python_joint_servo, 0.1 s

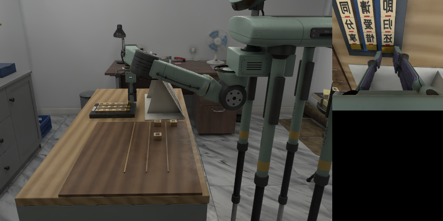R joints -8 111 93 90 70 93 -82, 657 -311 55, -1 10 -99, 4 -99 -10, 28. Torso joints 609. Base. Camera 488 1073 508, -1 -94 -35, -100 1 0
arm.servo_j([-0.145, 1.932, 1.621, 1.564, 1.221, 1.627, -1.439])
arm.gripper.move(0.028)
torso.move(0.609)
base.move(0.000, 0.000, 0.000)

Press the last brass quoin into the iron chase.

arm.servo_j([-0.172, 1.921, 1.611, 1.594, 1.233, 1.591, -1.445])
arm.gripper.move(0.019)
